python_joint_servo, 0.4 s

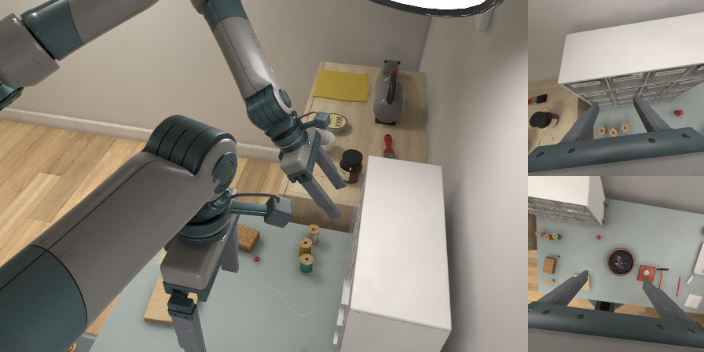R joints 107 19 -93 92 -74 92 -107, 602 -36 192, 0 0 -100, 0 -100 0, 128. L joints -60 135 33 105 59 -35 79, 730 363 33, 58 1 -82, 1 -100 0, 80. Torso joints 785. Camera 749 -330 726, -18 71 -68, 97 24 -1
right.servo_j([1.876, 0.333, -1.627, 1.606, -1.283, 1.605, -1.872])
right.gripper.move(0.128)
left.servo_j([-1.044, 2.364, 0.575, 1.830, 1.032, -0.606, 1.383])
left.gripper.move(0.080)
torso.move(0.785)

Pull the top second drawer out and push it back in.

right.servo_j([1.877, 0.332, -1.627, 1.609, -1.283, 1.605, -1.868])
left.servo_j([-1.092, 2.474, 0.608, 1.726, 1.111, -0.585, 1.373])
